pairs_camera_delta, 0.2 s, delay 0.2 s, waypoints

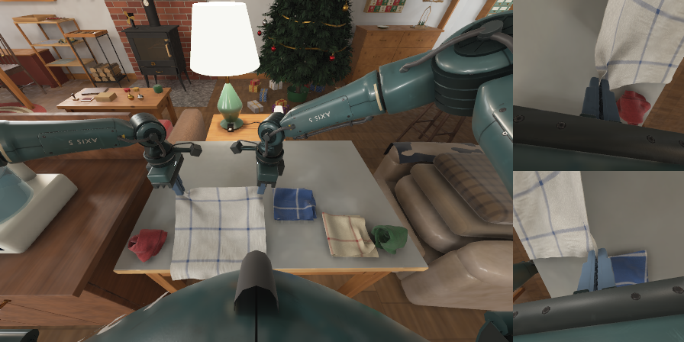R 13 54 565, -13 71 70, -1 -70 71, 2. L -229 57 562, 5 71 71, 1 71 -71, 2. Base. Head 0 45. Camera 1319, 0 -71 -71

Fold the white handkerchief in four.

R: position x=-1 y=-15 z=+49 rotation rx=+0.4 ry=+0.0 rz=+0.1 grip=+1 | L: position x=-1 y=-15 z=+49 rotation rx=+0.4 ry=+0.0 rz=+0.0 grip=+1 | base forward=+1 left=+0 turn_left=+0.0 | head pan=+0.0 tilt=+0.2
